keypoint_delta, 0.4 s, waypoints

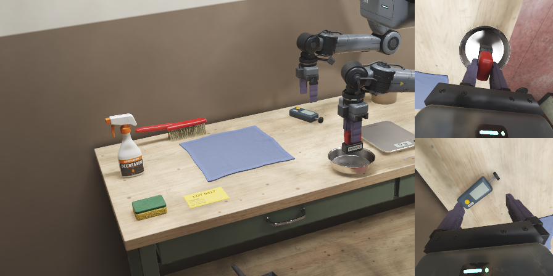R 337 731 1889, 0 100 0, 18 0 -98, 94. L 404 728 1487, 0 100 0, 32 0 -95, 30. Camera 843, -4 42 90, 100 8 0

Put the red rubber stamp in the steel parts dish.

R500500500500500500500500500 L500505499499500505502500496
